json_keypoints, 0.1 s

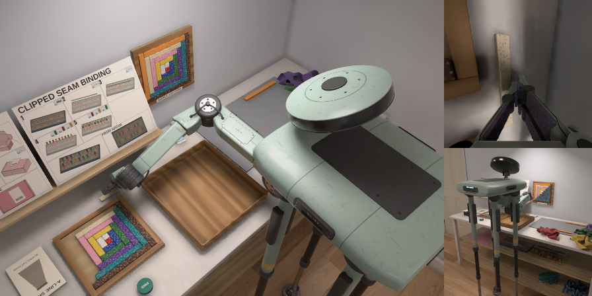R 704 414 26, 63 5 -77, 77 7 63, 0. Base. Camera -230 635 1203, 52 -42 -74, -61 -79 2
{"arm": {"points": [628.2, 407.8, 118.5, 696.2, 413.2, 19.3, 711.6, 414.7, 31.9]}, "base": [0.0, 0.0, 0.000]}

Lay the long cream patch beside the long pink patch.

{"arm": {"points": [621.4, 406.2, 124.7, 680.3, 412.0, 19.9, 696.8, 413.6, 31.1]}, "base": [0.1, 0.1, 0.000]}
